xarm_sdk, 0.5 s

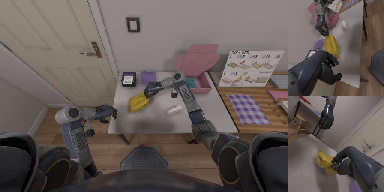R 494 -30 904, 0 32 -95, 0 95 32, 0, tips 15 41 124, 24 54 126, 6 53 125, -10 42 59, -21 41 53. L 321 199 912, 0 0 -100, -64 77 0, 30, tips 15 -24 124, 21 -69 125, 4 -70 125, -13 -69 121, -28 -72 110. Base. Head 0 56. Camera 104 0 1487, 56 0 -83, 0 -100 0
right.set_servo_cartesian([494.3, -29.9, 903.6, 161.1, -0.2, 179.8])
right.set_gripper_position(0)
right.move_thumb(15.4, 41.5, 124.1)
right.move_index(24.2, 54.2, 125.9)
right.move_middle(5.9, 53.2, 125.1)
right.move_ring(-9.6, 42.2, 58.8)
right.move_little(-21.2, 40.6, 52.9)
left.set_servo_cartesian([320.6, 198.9, 912.4, 179.9, -0.2, -140.3])
left.set_gripper_position(267)
left.move_thumb(14.8, -24.1, 123.9)
left.move_index(21.2, -68.9, 125.2)
left.move_middle(3.7, -69.6, 124.9)
left.move_ring(-12.6, -69.4, 121.3)
left.move_little(-27.9, -71.8, 109.5)
base.move(0.0, 0.0, 0.0)
head.move(0.0, 56.0)

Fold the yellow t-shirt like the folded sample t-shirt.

right.set_servo_cartesian([494.3, -56.8, 871.7, 159.2, -0.3, 179.8])
right.move_thumb(15.5, 46.7, 122.5)
right.move_index(23.3, 50.7, 124.7)
right.move_middle(5.8, 51.1, 123.7)
right.move_ring(-9.7, 42.3, 59.0)
right.move_little(-20.9, 40.6, 52.8)
left.set_servo_cartesian([320.5, 198.9, 912.1, 179.9, -0.2, -140.3])
left.set_gripper_position(269)
left.move_thumb(14.9, -23.8, 123.9)
left.move_index(21.2, -68.3, 125.1)
left.move_middle(3.7, -69.1, 124.9)
left.move_ring(-12.6, -69.1, 121.3)
left.move_little(-27.9, -71.2, 109.5)
base.move(0.0, -0.1, 0.0)
